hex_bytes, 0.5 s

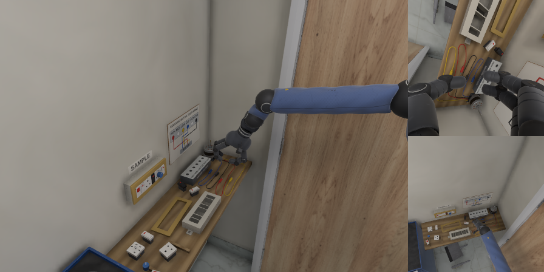R 98 628 958, -39 89 23, -91 -42 8, 31, tips 0 -30 159, 15 23 160, -15 23 160. Base. Camera 1663, 0 47 88, 100 -1 0

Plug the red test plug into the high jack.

651709BA7BB2894A77DE28008267F38007F47F18007F47F1800800800
